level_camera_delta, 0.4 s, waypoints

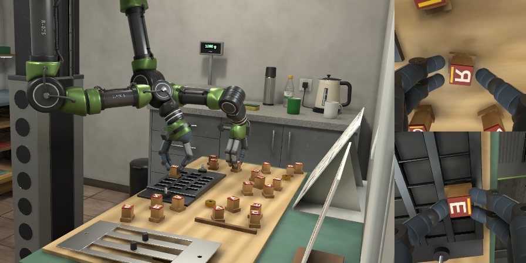R -53 378 1318, -3 100 3, -91 -4 41, 19, tips 0 -19 145, 12 17 146, -12 17 147. L 162 394 1469, -2 100 -3, 56 4 83, 34, tips 0 26 146, 12 -25 147, -12 -25 147. Base. Camera 442, 1 19 98, 100 -5 0

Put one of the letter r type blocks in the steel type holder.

R500497500500500500485t500512496i500490497m500490497 L500500500500500500499t500501500i500500500m500500500 B500500500
